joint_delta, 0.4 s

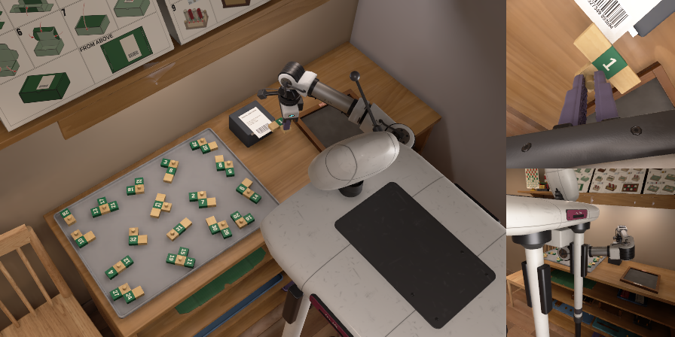R joints 88 99 -79 109 -78 98 -36, 628 -245 131, -1 1 -100, 86 -51 -1, 11. Torso joints 556. Base. Camera -222 616 1593, 44 -37 -82, -62 -78 3

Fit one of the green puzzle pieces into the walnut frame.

R530481471384455496365489 B500500500
